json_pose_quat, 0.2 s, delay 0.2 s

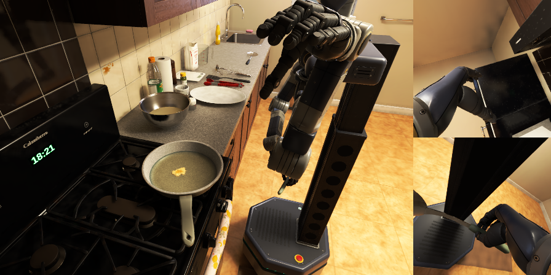R 74 66 713, 5 -8 -100, -98 19 -7, 9, tips 16 35 124, 21 58 126, 4 59 124, -13 58 121, -27 56 109. L 202 703 1485, 50 73 -47, -1 -54 -84, 96, tips 15 12 123, 21 -106 124, 4 -106 125, -13 -107 122, -28 -104 102. Camera 179 1027 1591, 26 -78 -57, -95 -31 -1
{"right": {"position": [0.074, 0.066, 0.713], "rotation": [0.007, 0.634, -0.772, 0.049], "gripper": 0.009, "thumb": [0.016, 0.035, 0.124], "index": [0.021, 0.058, 0.126], "middle": [0.004, 0.059, 0.124], "ring": [-0.013, 0.058, 0.121], "little": [-0.027, 0.056, 0.109]}, "left": {"position": [0.202, 0.703, 1.485], "rotation": [0.462, -0.848, 0.129, -0.225], "gripper": 0.096, "thumb": [0.015, 0.012, 0.123], "index": [0.021, -0.106, 0.124], "middle": [0.004, -0.106, 0.125], "ring": [-0.013, -0.107, 0.122], "little": [-0.028, -0.104, 0.102]}}

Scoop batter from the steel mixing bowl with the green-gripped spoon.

{"right": {"position": [0.098, 0.069, 0.740], "rotation": [0.009, 0.554, -0.832, 0.039], "gripper": 0.000, "thumb": [0.017, 0.055, 0.117], "index": [0.021, 0.042, 0.120], "middle": [0.004, 0.056, 0.124], "ring": [-0.012, 0.054, 0.119], "little": [-0.027, 0.055, 0.109]}}
